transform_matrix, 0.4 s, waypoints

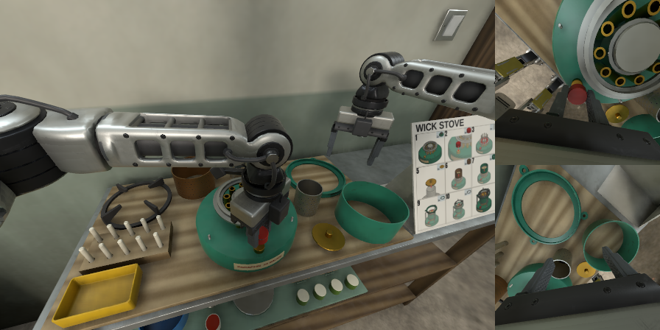R 502 -356 183, 0 0 -100, -59 -81 0, 90. L 350 -77 122, 1 0 -100, 65 -76 0, 33. Base. Camera 127 -15 452, 81 -14 -58, -17 -99 0
right matrix: 0.809 -0.588 0.003 0.502 -0.588 -0.809 -0.001 -0.356 0.003 -0.001 -1.000 0.183; gripper: 0.090
left matrix: 0.760 0.650 0.007 0.350 0.650 -0.760 0.001 -0.077 0.006 0.004 -1.000 0.122; gripper: 0.033
base: 0.000 0.000 0.000

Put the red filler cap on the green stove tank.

left matrix: 0.760 0.650 0.006 0.351 0.650 -0.760 0.001 -0.076 0.005 0.003 -1.000 0.091; gripper: 0.027
